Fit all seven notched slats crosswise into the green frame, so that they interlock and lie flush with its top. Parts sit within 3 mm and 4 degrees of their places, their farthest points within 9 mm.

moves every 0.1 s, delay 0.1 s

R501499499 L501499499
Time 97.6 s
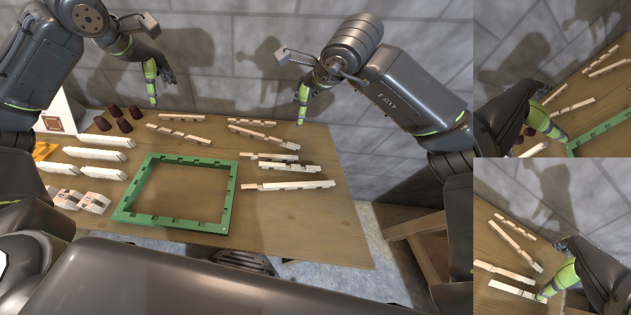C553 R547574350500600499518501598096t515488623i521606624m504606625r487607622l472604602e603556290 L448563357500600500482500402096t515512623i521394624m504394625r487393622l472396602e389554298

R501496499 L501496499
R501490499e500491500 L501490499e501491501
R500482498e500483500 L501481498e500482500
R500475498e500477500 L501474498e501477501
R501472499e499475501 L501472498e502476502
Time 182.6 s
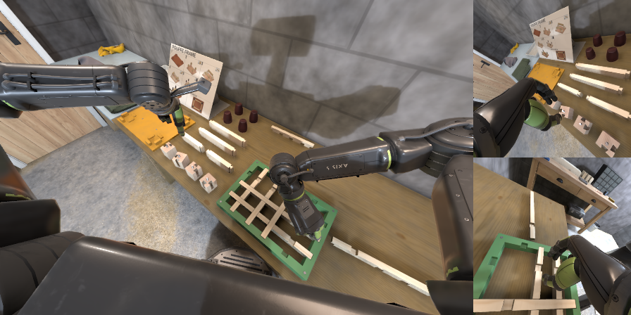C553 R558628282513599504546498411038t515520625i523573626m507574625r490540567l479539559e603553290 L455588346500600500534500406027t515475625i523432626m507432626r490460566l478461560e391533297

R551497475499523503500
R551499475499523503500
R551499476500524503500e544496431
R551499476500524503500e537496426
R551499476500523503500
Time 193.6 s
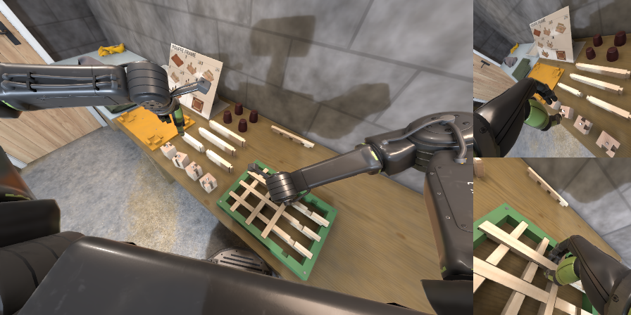C553 R543642314500600494566505575013t515532625i522560625m505560625r490540567l479539559e592554297 L455588346500600500534500406027t515475625i523432626m507432626r490460566l478461560e391533297

R501506499
R500506499
hold
hold
R501500499
hold
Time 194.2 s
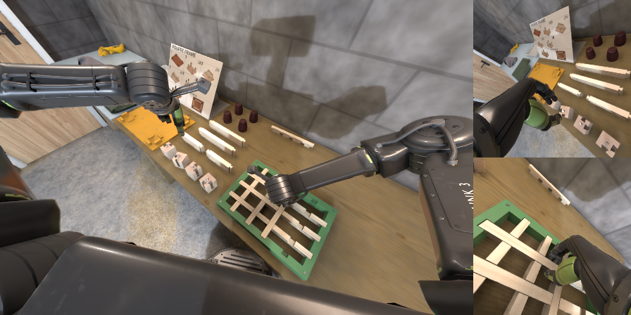C552 R543645314500600494566505575015t515531625i522561625m504561625r490540567l479539559e591555297 L455588346500600500534500406027t515475625i523432626m507432626r490460566l478461560e391533297

Rt499503500i499501501m499500501
Rt500501500i500501500m499500500
R501499499t500499500m500501500
R501498499t500497499i500502499m501503499
Rt500495500i500504500m500505500
R501497499t500490499i501510500m501509500
R501494499t500493500i501508501
R501486499t500496500
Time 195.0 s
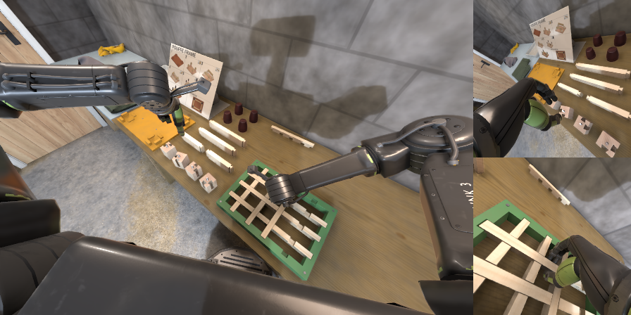C553 R543644314500600493566505575029t515524624i522568625m505568625r490540567l479539559e591554297 L455588346500600500534500406027t515475625i523432626m506432626r490460566l478461560e391533297

R502478503501500500500i501502500m501502500
R508471515
R515469529502499499500
R520475540502499499500
R522483546502498499500
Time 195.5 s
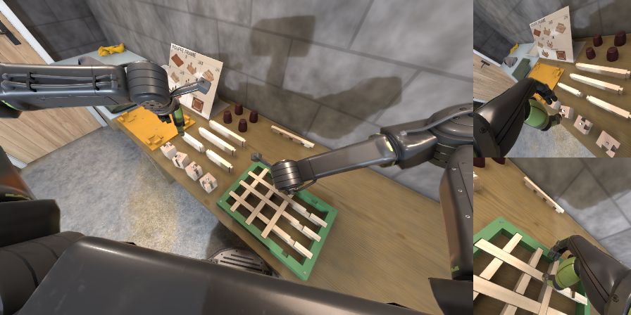C552 R547631323501600496565503576035t515522625i523571625m506572625r490540567l479539559e597544294 L455588346500600500534500406027t515475625i523432626m506432626r490460566l478461560e391533297

R523489549503498499500
R524493550503498499500
R524496550503498499500
R524497550503498499500r500500499
R524499550504498499500
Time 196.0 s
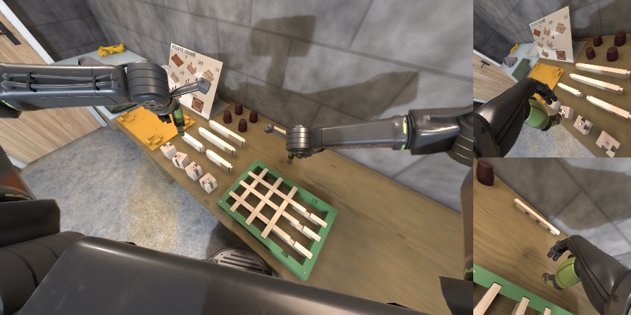C553 R558627348503600499563499578035t515522625i523571625m506572625r490540567l479539559e599543292 L455588346500600500534500406027t515475625i523432626m507432626r490460566l478461560e391533297

R523499549504498499500
R523500550503498499500
R523501549503498499500
R521505545503498499500
R518508538503499499500
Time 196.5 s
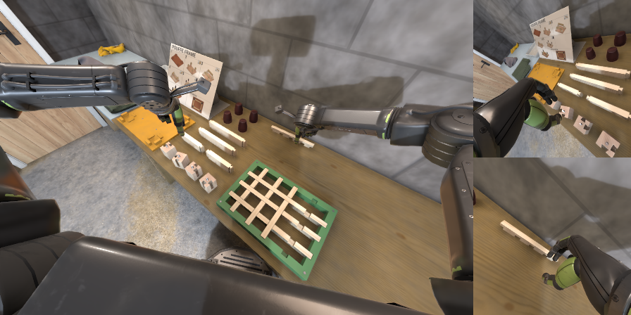C553 R572627378505600504560494580035t515522625i523571625m506572625r490540566l479539559e592550296 L455588346500600500534500406027t515475625i523432626m506432626r490460566l478461560e391533296

R512512527
R507515516502500500500
R503511506
hold
hold
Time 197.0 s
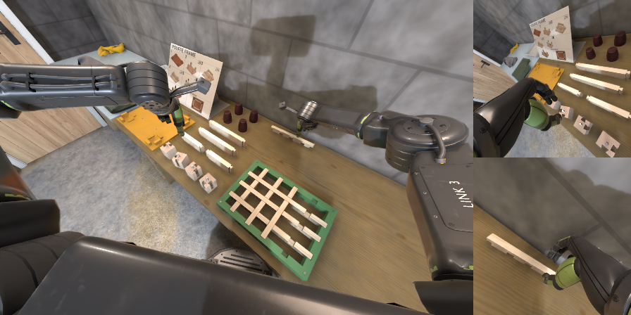C553 R577633388505600506559492580035t515522625i523571625m506572625r490540566l479539559e586557299 L455588345500600500534500406027t515475625i523432626m507432626r490460566l478461560e391533296

hold
hold
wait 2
R499499499
hold
hold
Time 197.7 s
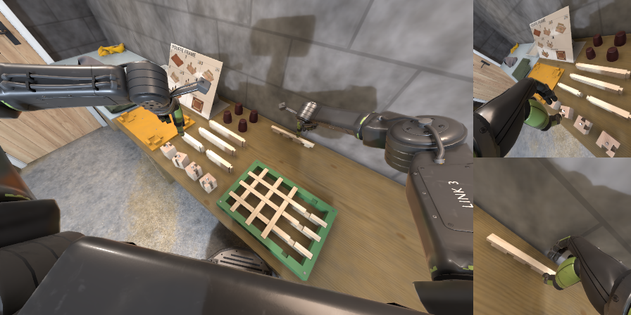C553 R577633389505600507559491580035t515522625i523571625m506572625r490540566l479539559e586557299 L455588345500600500534500406027t515475625i523432626m507432626r490460566l478461560e391533296

hold
R502505500
R504511503
R504517504
R504519503
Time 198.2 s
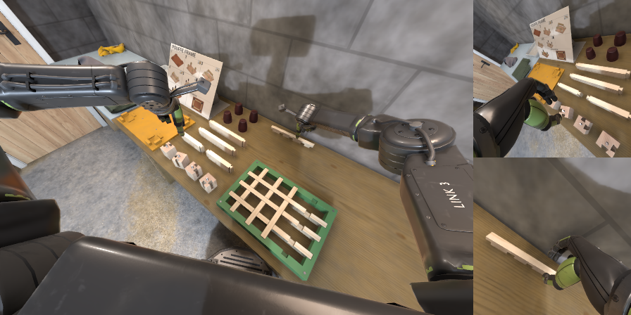C553 R578638390505600507559492580035t515522625i523571625m506572625r490540566l479539559e584561300 L455588346500600500534500406027t515475625i523432626m507432626r490460566l478461560e391533296

R503519501
R502516500
R501511499
R500508499
R500503499
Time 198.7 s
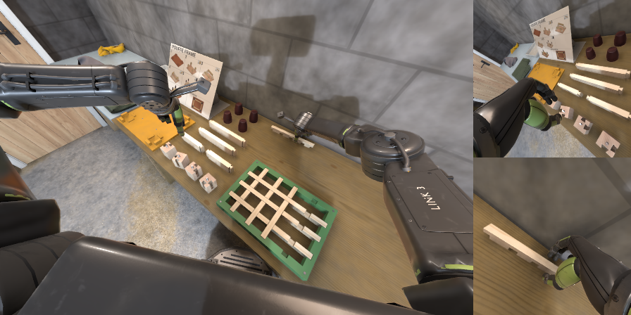C553 R578646391505600507559492580035t515522625i523571625m506572625r490540566l479539559e580567300 L455588345500600500534500406027t515475625i523432626m507432626r490460566l478461560e391533296

hold
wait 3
R501498498
R502498498
hold
hold
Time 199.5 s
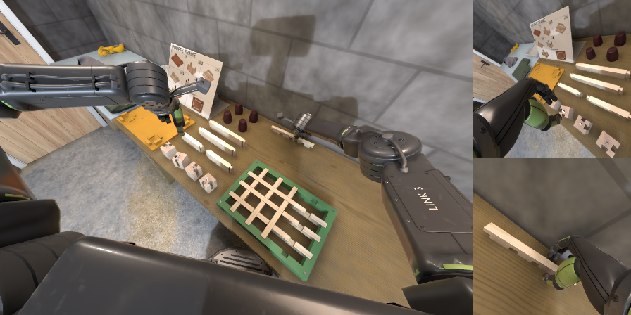C553 R579646391505600507559491580035t515522625i523571625m506572625r490540566l479539559e580567300 L455588345500600500534500406027t515475625i523432626m507432626r490460566l478461560e391533296

hold
Rt501513500i498493501m498491501
hold
Ri498493501m498491500
Ri499494499
Rt501504499m500495498
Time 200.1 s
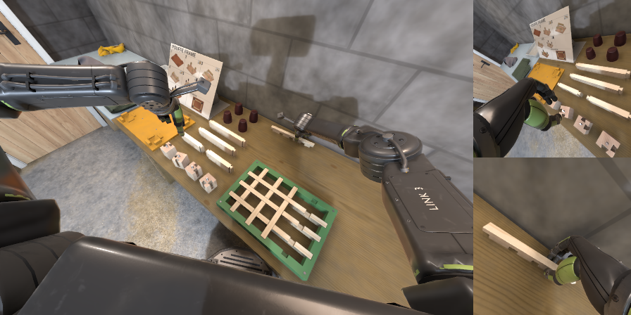C553 R579646391505600507559491580016t516533625i521564626m504564626r490540566l479539559e580567300 L455588345500600500534500406027t515475625i523432626m507432626r490460566l478461560e391533296

Rt501506498i500496499m501494497
Rt501509498i500495499m501492497
Rt500511497i499494499m501492497
Rt500514496i499492499m500492497
Rt500516495i499492498
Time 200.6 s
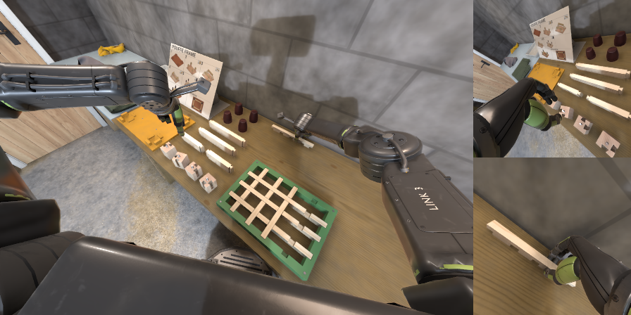C553 R579646391505600507559491580014t516533625i521562626m504561625r490540566l479539559e580567300 L455588345500600500534500406027t515475625i523432626m506432626r490460566l478461560e391533296

hold
hold
R500493498t498503499i501499499m500501500
R500487498t497505499
R499478496t497508498
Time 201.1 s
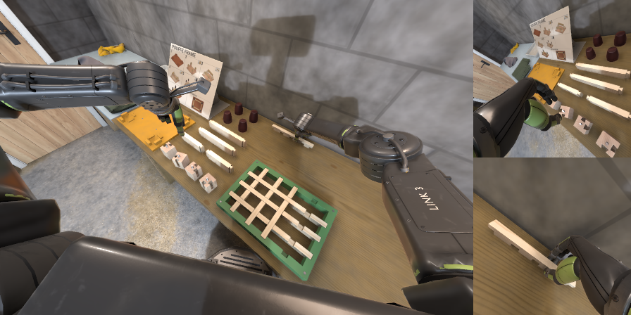C553 R578645391505600507559491580014t516533625i521562626m504561625r490540566l479539559e581565300 L455588345500600500534500406027t515475625i523432626m507432626r490460566l478461560e391533296

R496473493t498510497i501497498m501499500
R496473492t500512497i500495498m501497500
R497479493t501513496i499493498m501494499
R499488496
hold
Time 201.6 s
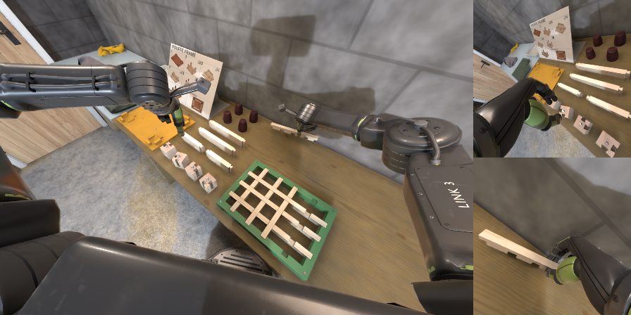C553 R577633388505600507559491580014t513535625i522563625m505564627r490540566l479539559e586557299 L455588345500600500534500406027t515475625i523432626m506432626r490460566l478461560e391533296

hold
Rt500502499i499497500
Rt500503499i499495500
Rt501505498i499494499
R500494494501502500500t501509498i499493499
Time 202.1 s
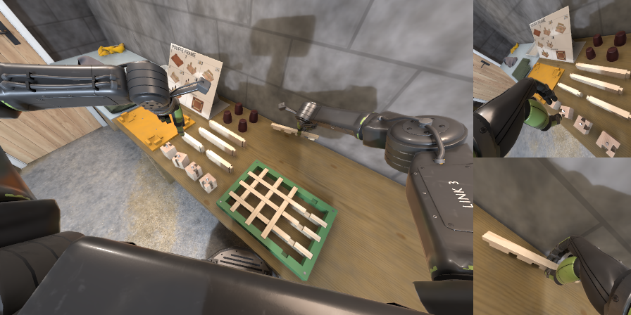C553 R577633388505600507559492580015t513532625i521562626m505562626r490540566l479539559e586557299 L455588345500600500534500406027t515475625i523432626m506432626r490460566l478461560e391533296

R498486488501505500500t502512497i500493498
R496482477500509501500t503515496i501495498
R492486464500515501500
R490492454501520501500e507482496
R488496449501522501500e506487496
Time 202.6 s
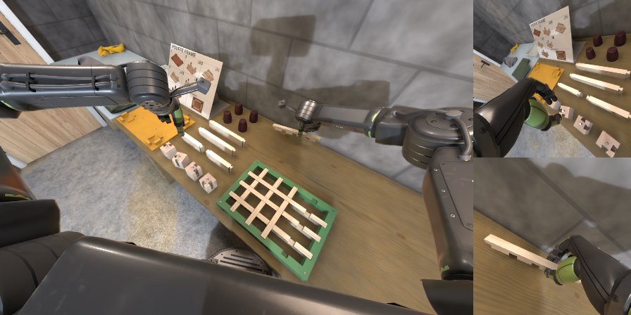C553 R574628377505600507572491569014t514533625i522562626m505562626r490540566l479539559e592548296 L455588345500600500534500406027t515475625i523432626m507432626r490460566l478461560e391533296

R488498447501523501500e505494497
R488500447500523501500e502499499
R488499447500523501500e500499500
R488500447500523501500
R488500447501523501500
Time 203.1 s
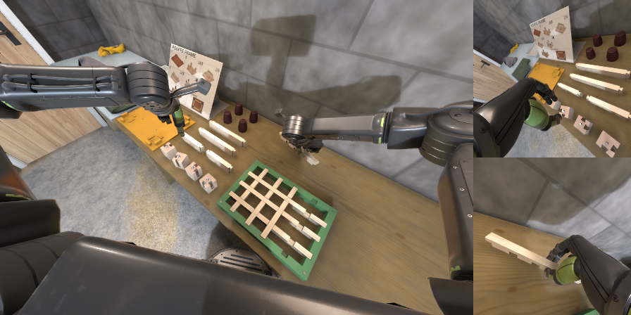C553 R567627349507600507594491534014t514534625i522562626m505562626r490540566l479539559e594547295 L455589346500600500534500406027t515475625i523432626m506432626r490460566l478461560e391533296

R488500447501523500500
R488500447500523500500e494501503
R487500447500523501500e492496504
R487500447501524501500e489492505
R487500447501524500500e489494505
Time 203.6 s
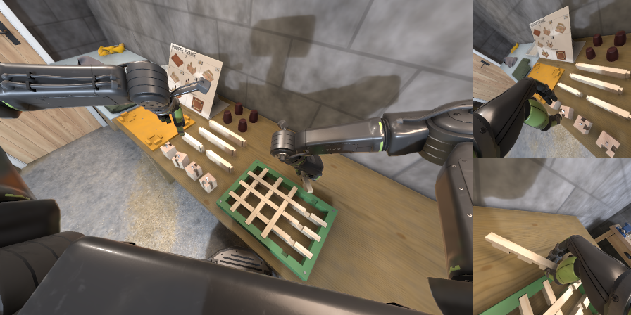C553 R561627322509599506599492492013t514534625i522562626m505562626r490540566l479539559e592546297 L455589346500600500534500406027t515475625i523432626m506432626r490460566l478461560e391533297

R488501447500523500500e490494504
R488500447500523500500e493499503
R488502447501523500500e494505503
R488505448501523500500
R489508453500521500500
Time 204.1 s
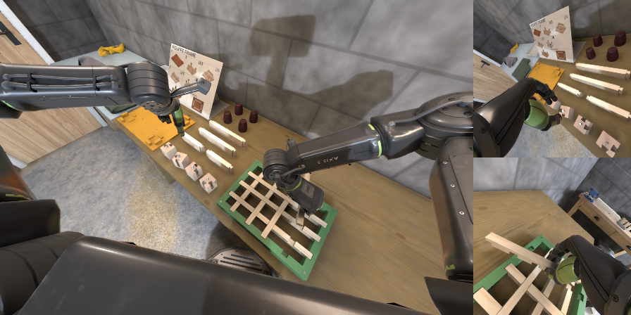C552 R555628295512599505587492452013t514534625i522562626m505562626r490540566l479539559e588547298 L455589346500600500534500406027t515475625i523432626m506432626r490460566l478461560e391533297

R490512460499518500500
R493515472499512500500
R497517484500507500500
R499513493
hold
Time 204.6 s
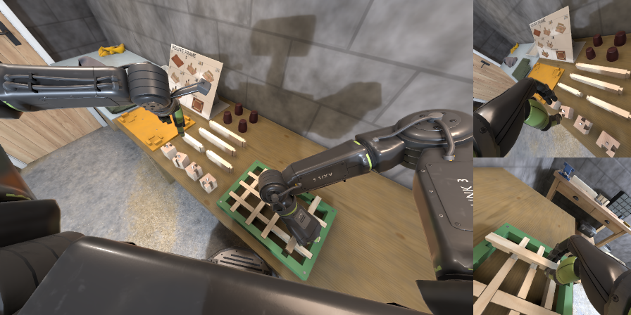C552 R551635280514599502574491433013t514534625i522562626m505562626r490540566l479539559e587555299 L455589346500600500534500406027t515475625i523432626m507432626r490460566l478461560e391533297

hold
R501499499
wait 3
R500500499
hold
hold
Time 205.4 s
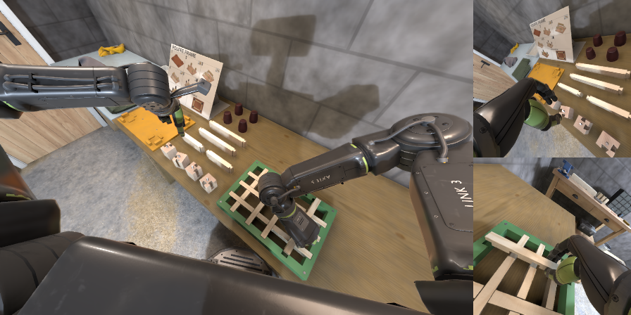C553 R551636279513599502574491433013t514534625i522562626m505562627r490540566l479539559e587555299 L455589346500600500534500406027t515475625i523432626m507432626r490460566l478461560e391533297

hold
R501499499500498500500
R500499500499496499500
R500500499500496499500
R500503499501498499500
R500505498501500499500
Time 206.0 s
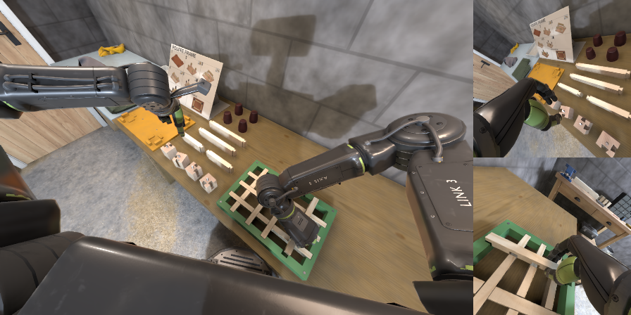C553 R551637280515599503577490436013t514534625i522562626m505562627r490540566l479539559e585556300 L455589346500600500534500406027t515475625i523432626m507432626r490460566l478461560e391533297

R501505498501501499500
R501504499502500499500
R500504499502500499500
R500505499
R500505499501500499500
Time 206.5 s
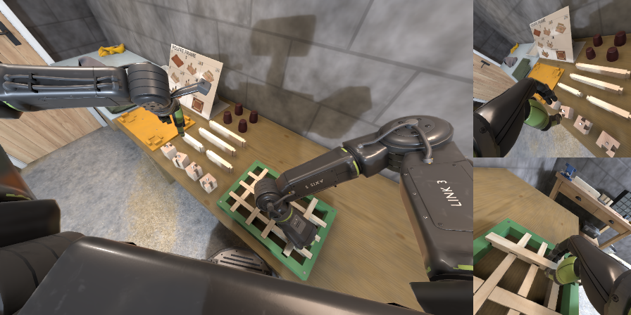C552 R551640280516599505576490436013t514534625i522562626m505562627r490540566l479539559e584558300 L455589346500600500534500406027t515475625i523432626m506432626r490460566l478461560e391533297

R501504499502500499500
R501504499502500499500
R501504499
R500505499501500499500
R500505499502500499500
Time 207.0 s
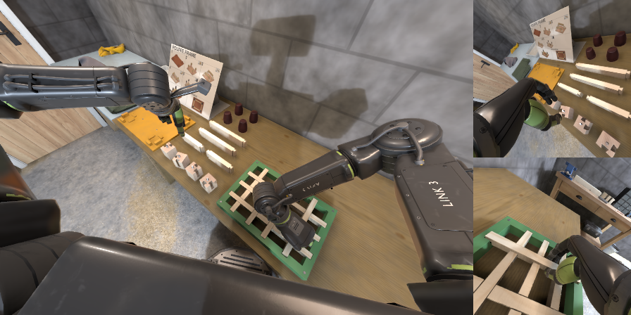C552 R551643280518598507576490435013t514534625i522562626m505562627r490540566l479539559e582560301 L455589346500600500534500406027t515475625i523432626m506432626r490460566l478461560e392533297

R501505499502500499500e500509499
R501504499501500499500e502514497
R501504499501500499500e501511498
R501503499t500503499i499497499e499506499
Rt500504499i498496498e500504499
